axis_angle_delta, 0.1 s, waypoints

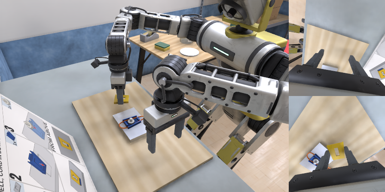R 461 -112 69, 0 0 -100, -44 -90 0, 46. L 447 185 118, 0 0 -100, 99 15 0, 80. Base. Camera 667 510 555, -35 -72 -60, -90 44 -1

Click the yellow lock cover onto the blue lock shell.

right position: 0.3 7.2 -0.1; rotation: 0.00 0.00 1.00 21.3; gripper: 3.6
left position: 0.0 0.0 0.0; rotation: 0.21 0.44 0.87 0.3
base: 0.1 0.0 0.0
